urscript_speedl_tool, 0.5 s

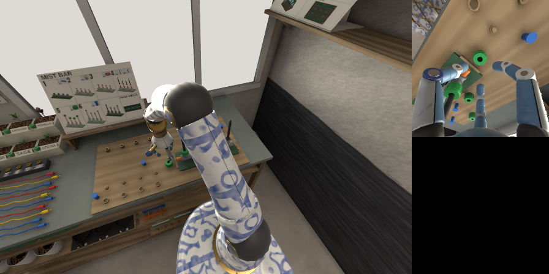R -193 650 461, -1 100 1, -58 -1 81, 52, tips 0 -34 146, 30 17 147, -29 17 147. Base. Camera 1515, 0 75 66, 100 0 0

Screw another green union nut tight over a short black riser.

speedl(in_tool([0.004, -0.005, 0.055, 0.01, 0.00, -0.09]), a=5)
rq_move(161)
set_thumb([0.000, 0.000, 0.000])
set_index([0.000, 0.000, 0.000])
set_middle([0.000, 0.000, 0.000])
set_base([0.000, 0.000, 0.000])
